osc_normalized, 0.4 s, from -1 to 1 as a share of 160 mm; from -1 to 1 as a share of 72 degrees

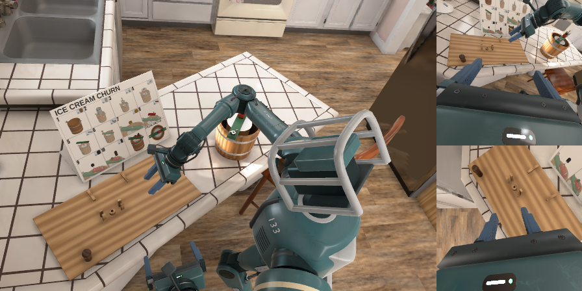R 505 -99 179, 48 32 -82, 56 -83 0, 50. L 357 165 298, 44 -77 -45, -84 -53 9, 110. Base. Camera 283 521 1150, 3 -66 -75, -97 -21 15

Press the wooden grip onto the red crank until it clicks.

[0.285, 0.510, -0.107, 0.008, -0.008, 0.024, 0.10, 0.000, 0.000, 0.000, 0.000, 0.000, 0.000, -1.00, 0.000, 0.000, 0.000]
